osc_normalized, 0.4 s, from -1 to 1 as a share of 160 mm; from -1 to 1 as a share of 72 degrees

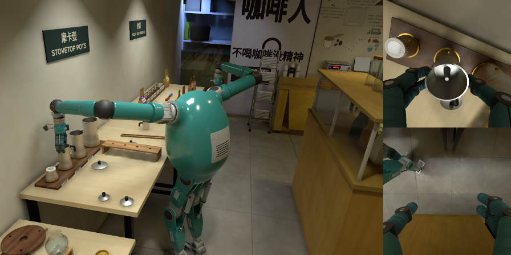R 196 -491 1107, -1 0 -100, 58 -82 0, 100, tips 0 -60 145, 12 58 146, -12 58 147. L 372 641 990, 0 0 -100, 77 -64 -1, 57, tips 0 38 145, 12 -36 146, -12 -36 146. Base. Camera -1048 1248 1734, 60 -70 -39, -75 -66 5

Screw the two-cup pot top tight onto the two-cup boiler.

[0.000, 0.000, 0.000, 0.000, 0.000, 0.000, -0.60, 0.000, 0.000, 0.000, 0.000, 0.000, 0.000, 0.000, 0.000, 0.000, -0.002, 0.003, 0.000, -0.001, 0.004, -0.674, 0.33, 0.000, 0.000, 0.000, 0.000, 0.000, 0.000, 0.000, 0.000, 0.000, 0.000, 0.000, 0.000]
